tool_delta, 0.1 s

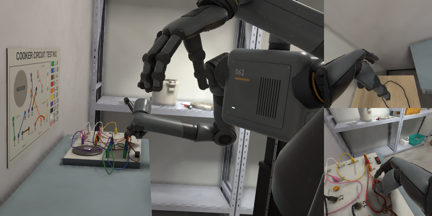R -121 399 1477, -56 79 25, 57 15 81, 7, tips 16 30 124, 25 62 124, 6 44 75, -13 41 67. L 29 52 562, 0 100 0, 84 0 55, 96, tips 17 13 122, 29 -106 123, 6 -107 125, -18 -107 121. Base. Camera 468, 1 17 99, 100 -8 0

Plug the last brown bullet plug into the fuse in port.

R503499496500500500501i500501500m500500500r500500500 L500500500 B500500500
